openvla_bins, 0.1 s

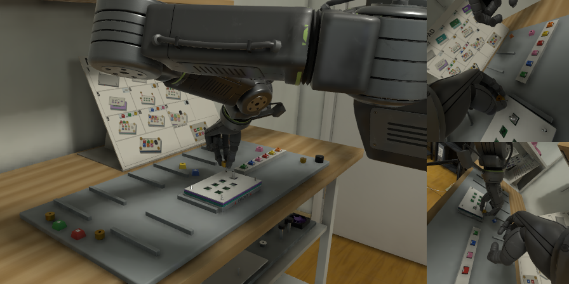R 103 -63 956, -2 96 29, -85 14 -51, 11, tips 15 23 90, 14 56 91, 6 36 62, -8 34 55, -18 33 50. L 28 43 875, -3 96 29, 46 27 -85, 8, tips 13 -28 104, 20 -47 105, 5 -50 105, -9 -36 47, -18 -35 43. Base. Camera 361, 3 -95 -30

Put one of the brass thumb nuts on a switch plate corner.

128 128 128 128 128 128 33 128 128 128 128 128 128 128 128 128 128 128 128 128 128 128 128 128 128 128 128 128 0 128 130 129 128 127 129 128 128 128 128 128 128 128 128 128 128 128 128
